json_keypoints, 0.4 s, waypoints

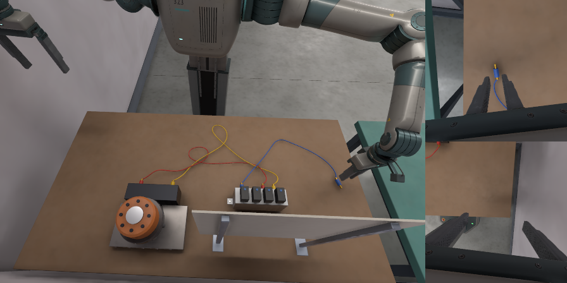R 372 -473 370, 0 0 -100, 0 -100 0, 128. L 470 650 74, 0 0 -100, 36 -93 0, 28. Base. Camera 846 167 817, -52 -8 -85, -16 99 1
{"right": {"points": [372.0, -472.6, 489.6, 371.8, -398.5, 369.7, 371.6, -546.5, 369.6]}, "left": {"points": [470.4, 649.6, 193.8, 478.9, 627.5, 73.8, 461.9, 672.0, 73.8]}, "base": [0.0, 0.0, 0.000]}

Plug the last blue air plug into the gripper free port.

{"right": {"points": [371.8, -472.7, 489.6, 371.8, -398.6, 369.7, 371.6, -546.6, 369.5]}, "left": {"points": [468.7, 648.0, 131.4, 477.3, 625.9, 11.3, 459.9, 670.3, 11.4]}}
